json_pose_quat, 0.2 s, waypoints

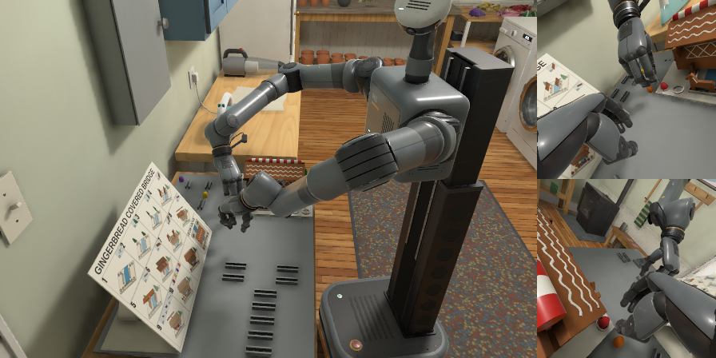R 570 -84 862, -2 8 -100, -20 98 8, 22, tips 17 28 124, 25 66 124, 6 66 125, -13 40 66. L 570 70 866, -1 -3 -100, -76 65 -2, 24, tips 17 -27 123, 25 -67 124, 6 -67 124, -13 -40 66. Base. Camera 578 964 1638, -9 -82 -56, -99 12 -1
{"right": {"position": [0.570, -0.084, 0.862], "rotation": [0.006, 0.103, -0.994, -0.042], "gripper": 0.022, "thumb": [0.017, 0.028, 0.124], "index": [0.025, 0.066, 0.124], "middle": [0.006, 0.066, 0.125], "ring": [-0.013, 0.040, 0.066]}, "left": {"position": [0.570, 0.070, 0.866], "rotation": [0.010, 0.418, -0.908, 0.014], "gripper": 0.024, "thumb": [0.017, -0.027, 0.123], "index": [0.025, -0.067, 0.124], "middle": [0.006, -0.067, 0.124], "ring": [-0.013, -0.040, 0.066]}, "base": [0.000, 0.000, 0.000]}

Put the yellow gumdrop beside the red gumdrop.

{"right": {"position": [0.593, -0.120, 0.876], "rotation": [0.005, -0.014, -0.999, -0.037], "gripper": 0.024, "thumb": [0.017, 0.027, 0.124], "index": [0.025, 0.067, 0.124], "middle": [0.006, 0.067, 0.125], "ring": [-0.013, 0.040, 0.065]}, "left": {"position": [0.590, 0.019, 0.861], "rotation": [0.002, 0.425, -0.905, 0.004], "gripper": 0.023, "thumb": [0.017, -0.028, 0.123], "index": [0.025, -0.067, 0.125]}, "base": [0.000, 0.000, -0.001]}
